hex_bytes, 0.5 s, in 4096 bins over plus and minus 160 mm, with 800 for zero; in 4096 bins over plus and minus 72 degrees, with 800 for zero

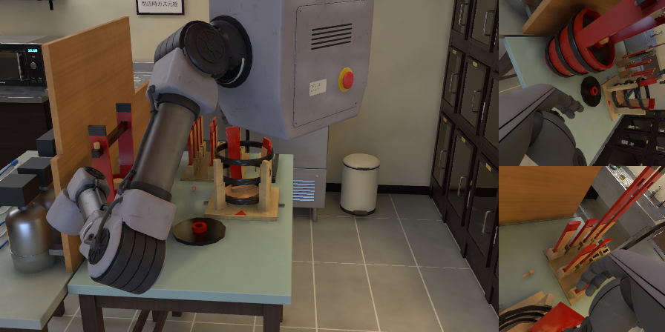R -62 527 1771, 8 98 -20, -38 21 90, 53, tips 15 13 124, 24 81 125, 5 82 125, -11 40 66, -27 38 59. L -229 543 1109, 87 8 49, 41 -67 -62, 96, tips 15 12 123, 26 -105 124, 5 -106 125, -16 -106 122, -40 -102 103. Base. Camera 795, 0 37 93, 100 0 0

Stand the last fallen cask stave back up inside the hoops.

8017F29337E17F48019AD80184B8007F6797800800794804800800800800800800800800800800800800000800800800800800800800800800800800800800800800800800800
